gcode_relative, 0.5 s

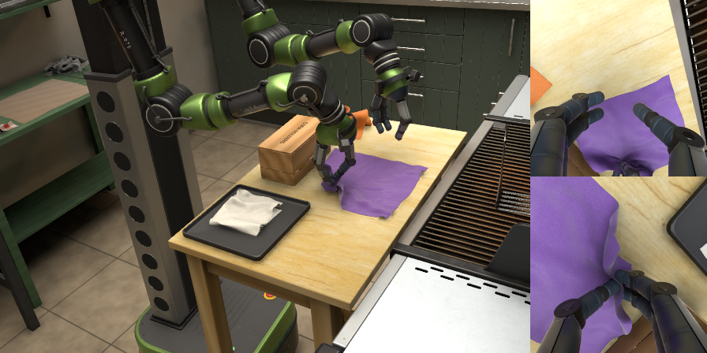R 536 -127 29, -10 -9 -99, -75 -65 13, 0, tips 0 -7 145, 12 4 146, -12 4 146. L 619 42 77, 0 0 -100, 82 -57 0, 36, tips 0 27 146, 12 -26 147, -12 -26 147. Base. Camera 985 -1120 687, -46 73 -51, 87 47 -11

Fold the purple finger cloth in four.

T1 G91 G1 X2.6 Y2.6 Z12.1 A-7.1 B8.2 C-0.4 S0.0
T2 G91 G1 X0.0 Y0.0 Z0.0 A0.0 B0.0 C0.0 S35.3
